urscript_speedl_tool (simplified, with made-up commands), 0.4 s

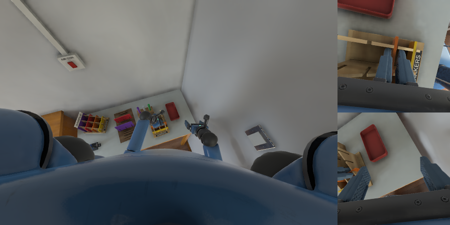R 168 720 273, -14 73 67, 99 16 4, 94. L -56 850 319, 40 90 14, 34 0 -94, 13. Base. Camera 924, 0 90 44, 100 0 0

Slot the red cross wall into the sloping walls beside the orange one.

right: speedl(in_tool([0.000, 0.000, 0.000, 0.00, 0.00, 0.00]), a=5)
right: rq_move(0)
left: speedl(in_tool([0.052, -0.013, -0.153, 0.00, 0.00, 0.00]), a=5)
left: rq_move(196)
set_base([0.000, 0.000, 0.000])
